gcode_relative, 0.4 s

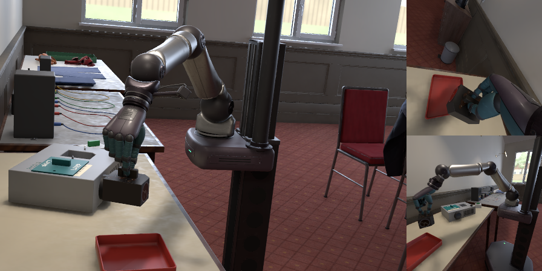R 397 649 193, 0 0 -100, 45 89 0, 1, tips 15 35 124, 16 57 126, 7 45 62, -10 42 56, -22 42 51. Camera 473 1743 539, -20 -95 -23, -98 19 9

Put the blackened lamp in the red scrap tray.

G91 G1 X-10.4 Y40.8 Z-50.3 A0.0 B0.1 C-0.7 S0.1
